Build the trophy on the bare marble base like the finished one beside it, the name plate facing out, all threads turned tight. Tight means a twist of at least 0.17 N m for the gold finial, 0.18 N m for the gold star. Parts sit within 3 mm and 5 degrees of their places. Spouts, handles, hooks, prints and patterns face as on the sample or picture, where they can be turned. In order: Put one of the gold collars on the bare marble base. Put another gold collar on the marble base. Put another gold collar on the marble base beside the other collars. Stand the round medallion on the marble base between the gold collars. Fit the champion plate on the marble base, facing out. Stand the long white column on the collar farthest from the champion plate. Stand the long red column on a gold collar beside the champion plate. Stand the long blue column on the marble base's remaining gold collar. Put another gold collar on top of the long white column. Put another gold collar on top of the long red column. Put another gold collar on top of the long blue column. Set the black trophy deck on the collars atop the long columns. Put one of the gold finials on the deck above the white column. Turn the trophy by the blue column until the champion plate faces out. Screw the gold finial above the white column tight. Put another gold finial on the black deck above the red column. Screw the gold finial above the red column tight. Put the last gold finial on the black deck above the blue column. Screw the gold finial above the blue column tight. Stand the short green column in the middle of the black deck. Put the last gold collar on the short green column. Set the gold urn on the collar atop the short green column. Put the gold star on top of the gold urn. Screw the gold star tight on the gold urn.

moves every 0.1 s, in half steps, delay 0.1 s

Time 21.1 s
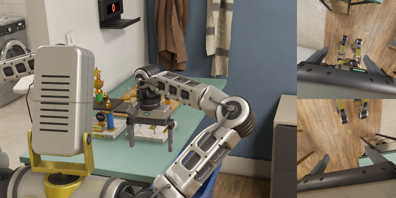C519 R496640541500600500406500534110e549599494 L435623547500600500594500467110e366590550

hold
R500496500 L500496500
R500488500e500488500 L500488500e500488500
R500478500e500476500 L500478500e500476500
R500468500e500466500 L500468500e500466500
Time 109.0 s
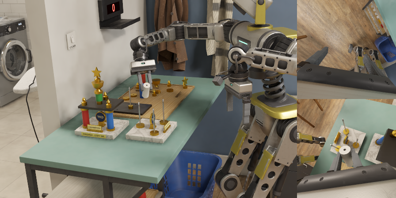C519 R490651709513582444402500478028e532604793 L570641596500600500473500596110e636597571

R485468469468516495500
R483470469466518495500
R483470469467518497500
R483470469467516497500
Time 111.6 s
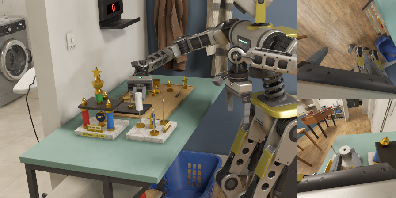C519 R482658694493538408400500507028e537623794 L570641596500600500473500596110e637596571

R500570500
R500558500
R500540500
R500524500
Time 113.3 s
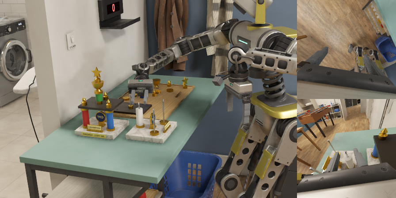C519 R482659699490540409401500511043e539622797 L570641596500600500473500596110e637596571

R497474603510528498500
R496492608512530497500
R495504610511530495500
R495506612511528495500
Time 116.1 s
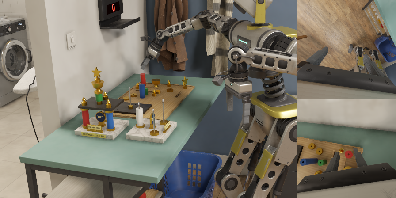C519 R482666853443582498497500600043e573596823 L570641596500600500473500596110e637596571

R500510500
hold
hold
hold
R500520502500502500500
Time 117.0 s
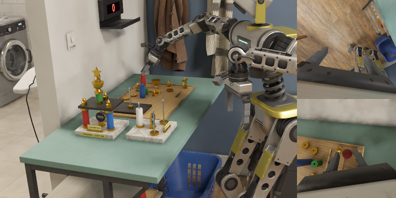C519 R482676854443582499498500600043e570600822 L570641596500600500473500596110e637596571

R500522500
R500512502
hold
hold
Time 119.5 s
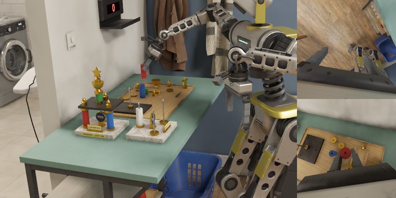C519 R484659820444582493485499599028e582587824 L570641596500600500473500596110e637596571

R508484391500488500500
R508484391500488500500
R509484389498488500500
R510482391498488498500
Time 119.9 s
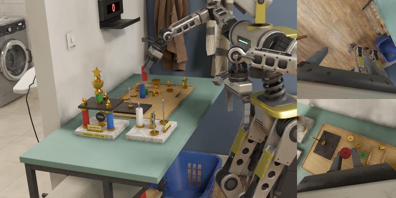C519 R486655797444582488477499597028e581585824 L570641596500600500473500596110e637596571

R508482391500488498500
R508484391500488500500
R508484391498488500500
R508482391498486500500
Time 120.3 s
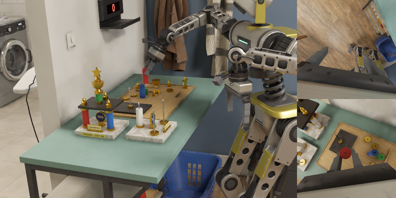C519 R488651773446582482468499595028e575591823 L570641596500600500473500596110e637596571

R508482391500486500500
R509484389500488500500
R509484389500488500500e425562460
R510482391500488500500
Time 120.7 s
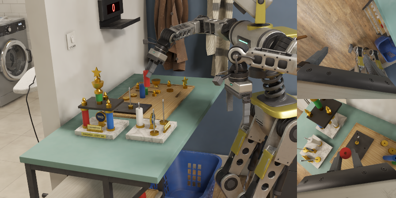C519 R490648749448582477459500591028e563604819 L570641596500600500473500596110e637596571

R508482391500488500500
R508484391500488500500
R508484391498488500500
R510484391498486500500
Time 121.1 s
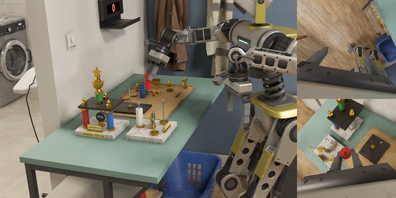C519 R492644725450582473451499587028e545616805 L570641596500600500473500596110e637596571

R510482391500486500500
R510482391500488500500
R510482391500488500500e447500405
R510484393500488500500
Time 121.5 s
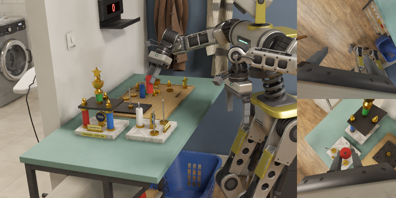C519 R494640702453582468443500582028e531621786 L570641596500600500473500596110e637596571

R511486395498488500500
R510502408498490500500
R506520427500492500500
R505532458500494500500
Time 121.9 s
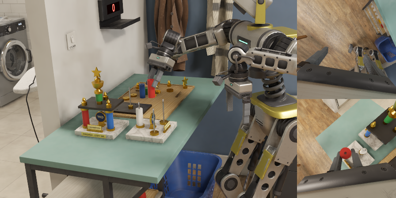C519 R496638679456582464436500577028e523620766 L570641596500600500473500596110e637596571

R502536483
R500530498
R500522502
R500512502
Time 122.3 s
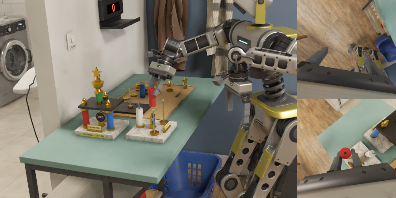C519 R496645674457582463434500575028e524624762 L570641596500600500473500596110e637596571

R500504500
hold
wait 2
R502500502
R504502501
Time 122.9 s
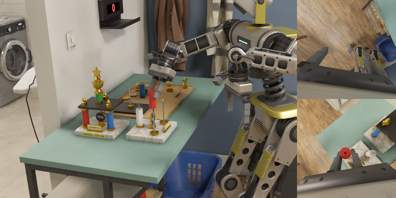C519 R496647674457582463434500575028e524624762 L570641596500600500473500596110e637596571

R502508502
R500514500
R500518500
R500522500
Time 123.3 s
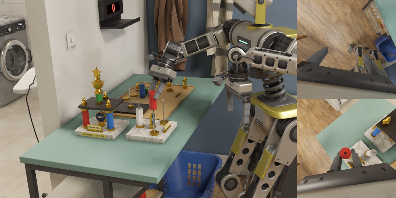C519 R497648674457582463434500575028e525625763 L570641596500600500473500596110e637596571

R500538500
R500554500
R500570500
R500576502
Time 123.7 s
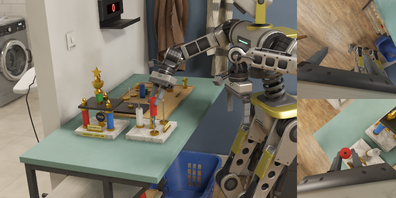C519 R497656674457582463434500575028e526629764 L570641596500600500473500596110e637596571

R500570502
R500558500
R500540500
R502524500
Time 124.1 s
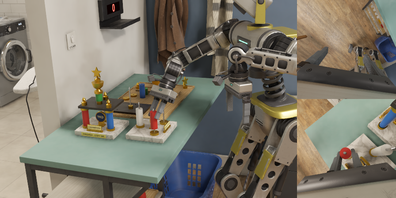C519 R497671674457582463434500575028e530635765 L570641596500600500473500596110e637596571

hold
R500502500
hold
hold
R500500500500500500515
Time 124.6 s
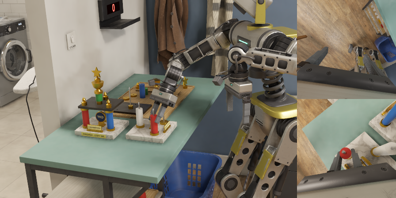C519 R497674674457582463434500575028e531637765 L570641596500600500473500596110e637596571

hold
hold
hold
R500484500
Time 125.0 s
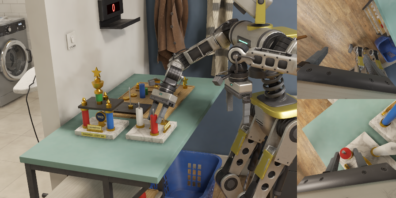C519 R497674674457582463434500575043e531637765 L570641596500600500473500596110e637596571

R500458500
R498432511
R496416528502502498500
R494422553505502493500
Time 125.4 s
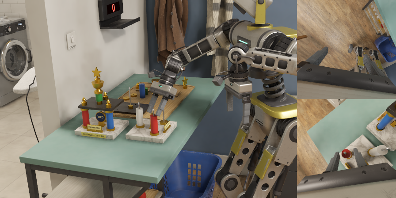C519 R497664676457582463435500576043e529634766 L570641596500600500473500596110e637596571

R490446582508504490500
R486468602510504490500
R486476608510504490500
R488482609509504488500
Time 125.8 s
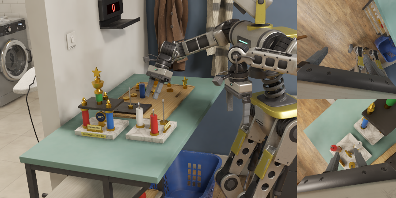C519 R494653694462587469437500577043e529626777 L570641596500600500473500596110e637596571

R488486609509504488500e530464577
R487490612509504488500
R487494612509504488500
R488500609509504488500
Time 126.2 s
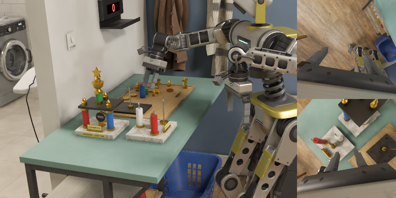C519 R492650718469592476439500579043e535618794 L570641596500600500473500596110e637596571

R486504610510504490500
R487508612509504488500
R489510611509504488500
R489512611509506488500
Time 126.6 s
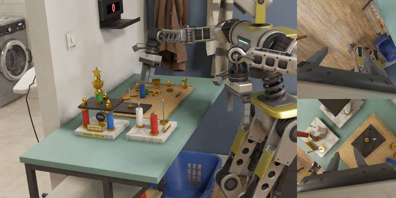C519 R489651742477596483441500581043e545613806 L570641596500600500473500596110e637596571

R488516609509506488500
R486516610509504488500
R486516610508504488500
R488516609508504488500
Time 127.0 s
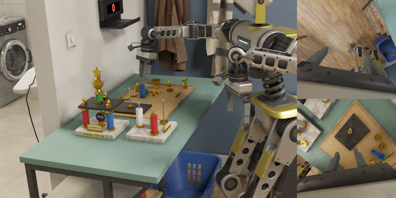C519 R486654766486598490444500583043e552609813 L570641596500600500473500596110e637596571

R489516611510504490500
R488516609510504490500
R488516609509504488500
R490524599508504488500
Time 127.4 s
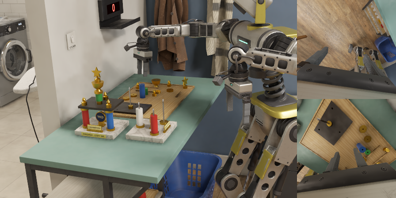C519 R484657790494600496447500585043e556607815 L570641596500600500473500596110e637596571

R492538580506504490500
R494546553505502495500
R497544523
R499536506
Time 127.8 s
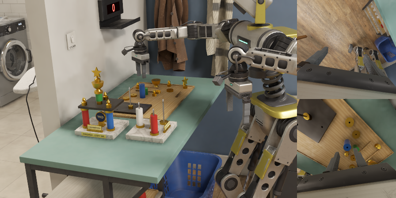C519 R482666805500600499448501586043e554609814 L570641596500600500473500596110e637596571

R500526500
R500516500
hold
hold
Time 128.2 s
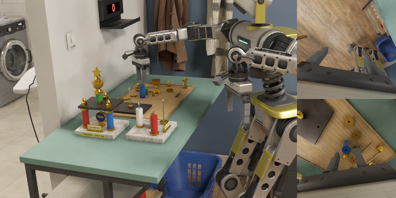C519 R482671806500600500448500586043e554610813 L570641596500600500473500596110e637596571

R500500500
hold
R500500500
hold
R500510498
R500530498
R500544498
R500546498
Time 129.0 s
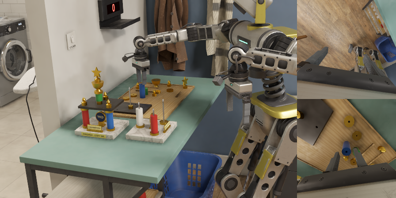C519 R482675805500600500448500586043e554611813 L570641596500600500473500596110e637596571

R500538500
R500528502
R500516500
hold
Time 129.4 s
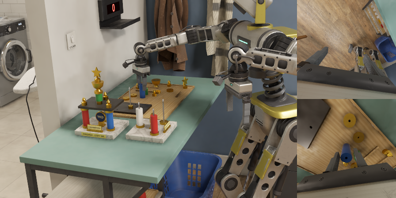C519 R482682805500600500448500586043e553614812 L570641596500600500473500596110e637596571

R500502500
R500500500500500500460
R500500500500500500460
R500500500500500500460
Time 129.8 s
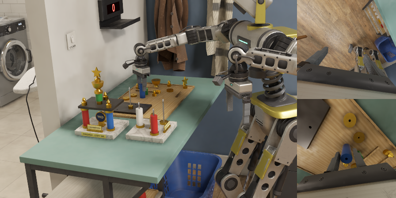C519 R482683805500600500448500586029e553614812 L570641596500600500473500596110e637596571

hold
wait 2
R500472498
R501442494
R505420478
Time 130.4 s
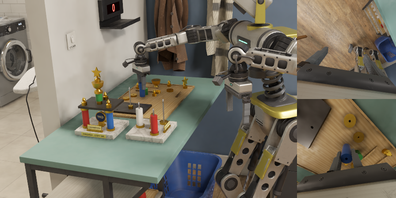C519 R482679805500600500448500586029e553613812 L570641596500600500473500596110e637596571

R511414457
R517428430
R523448411
R526464400
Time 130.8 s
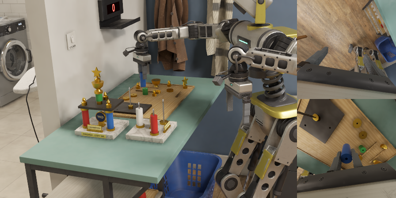C519 R485663794500600500448499586029e555609814 L570641596500600500473500596110e637596571

R525470396e481500488
R526472398e476502483
R526472398
R526472398
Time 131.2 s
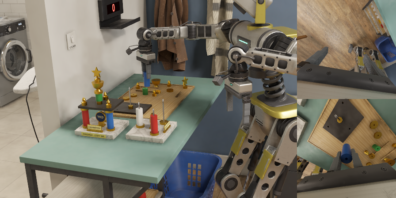C519 R491656771500600500448500586029e551609812 L570640596500600500473500596110e637596571

R525472396
R525470396
R526472398
R526472398e449492446
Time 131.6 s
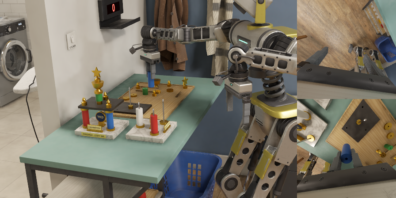C519 R496649749500600500448500586029e542612804 L570641596500600500473500596110e637596571

R526472398e449468446
R526470398e450454444
R526472398e453452437
R526472398e458458432
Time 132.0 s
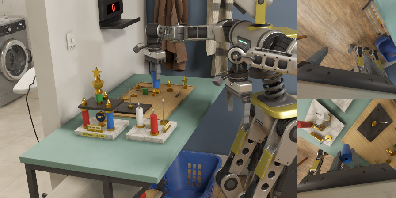C519 R502643726500600501448499586029e531607792 L570641596500600500473500596110e637596571

R526474400e462462425 Le502492500
R523492411e470480431
R518512426e477502437
R511526457e488510468
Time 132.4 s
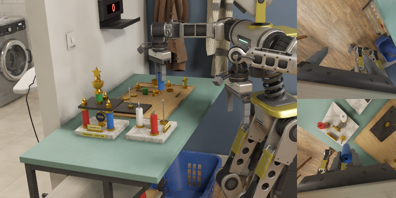C519 R507640706500600500448500586029e523599777 L570641596500600500473500596110e637595571

R505534485 Le500502500
R500530498e502516502
R500522500e502516502 Le500494500
hold
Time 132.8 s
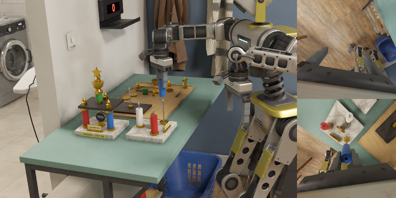C519 R508646702500600500448500586029e522602772 L570640596500600500473500596110e637595571

R498502500
hold
hold
hold
R502506502
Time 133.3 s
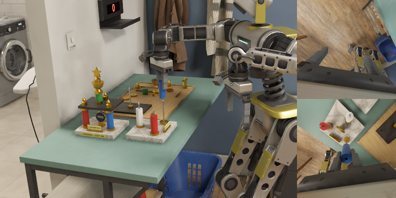C519 R508647702500600500448500586029e522603772 L570641596500600500473500596110e637596571

R502510502
R500512502
R500514500
R500518500
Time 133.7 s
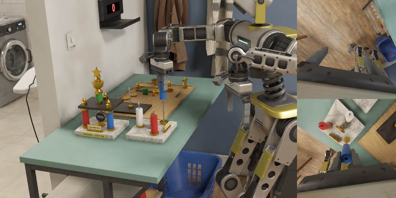C519 R508649702500600500448500586029e522604773 L570641596500600500473500596110e637596571

R500522500
R500536500
R500554500
R500568500
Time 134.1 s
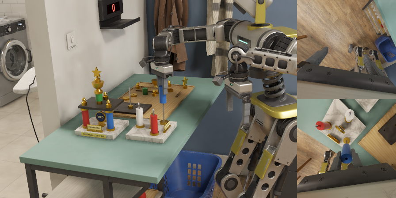C519 R508654702500600500448500586029e522606773 L570641596500600500473500596110e637596571

R500576500
R500570500
R500560500
R500540500
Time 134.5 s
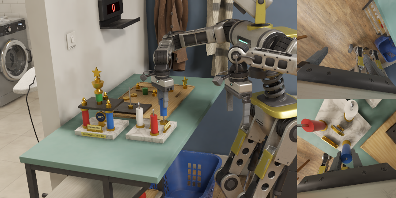C519 R508670702500600500448500586029e523613773 L570641596500600500473500596110e637596571

R500522500
R500508500
hold
hold
